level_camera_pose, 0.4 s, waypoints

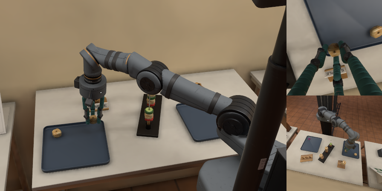R -183 865 1038, -7 100 6, -76 -1 -65, 35. Base. Camera 939, 1 58 81, 100 -2 0
R454716510493600506424499435035 B500500500

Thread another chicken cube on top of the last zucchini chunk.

R471697512494600506417499444029
